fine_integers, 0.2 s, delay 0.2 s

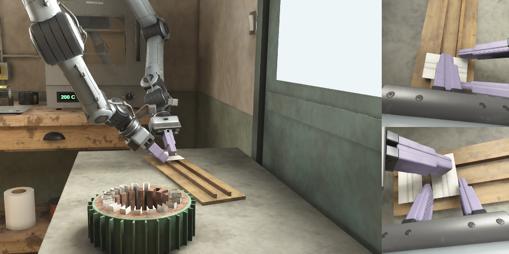R 285 114 35, 51 49 -71, 69 -72 0, 45. L 314 141 47, 49 -51 -71, -73 -69 0, 0. Base. Camera 785 -1033 353, -32 93 -18, 94 33 1
28543,11381,3492,-24728,-9866,-10257,4493,31351,14143,4737,24366,-10495,10098,0,0,0,0

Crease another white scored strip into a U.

28812,11661,3494,-24734,-9876,-10239,3930,31444,14055,4205,24367,-10496,10096,0,0,4,0
